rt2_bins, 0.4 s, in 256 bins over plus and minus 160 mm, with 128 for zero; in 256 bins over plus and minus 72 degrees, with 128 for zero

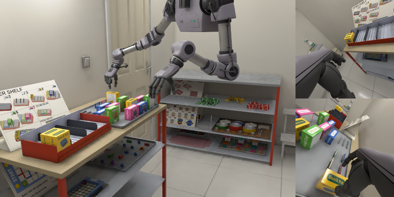R 350 -620 133, 0 0 -100, 84 54 0, 36, tips 15 12 124, 24 81 126, 5 44 74, -11 41 66, -27 38 59. L 380 280 268, 0 0 -100, -100 0 0, 96, tips 15 12 123, 26 -105 124, 5 -106 125, -16 -106 122, -40 -102 103. Base. Camera 937 1379 558, -39 -89 -25, -91 40 -1

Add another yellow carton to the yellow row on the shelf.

0 130 123 110 128 128 128 159 128 128 128 128 128 128 128 128 128 128 128 128 128 128 128 128 128 128 128 128 128 0 128 128 128 128 128 128 128 128 128 128 128 128 128 128 128 128 128 128
